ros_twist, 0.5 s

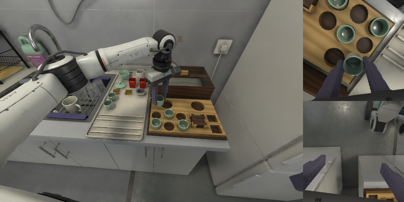R 270 -320 1000, 0 0 -100, 0 100 0, 128. L 555 78 891, 1 1 -100, -78 63 0, 45. Base. Camera 150 19 1272, 70 17 -69, 23 -97 0

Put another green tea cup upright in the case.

right_twist: {linear: {x: 0.000, y: 0.000, z: 0.000}, angular: {x: 0.00, y: 0.00, z: 0.00}}
right_gripper: {position: 0.128}
left_twist: {linear: {x: -0.040, y: -0.206, z: -0.020}, angular: {x: 0.00, y: -0.01, z: 0.10}}
left_gripper: {position: 0.035}
cmd_vel: {linear: {x: 0.000, y: 0.000}, angular: {z: 0.000}}
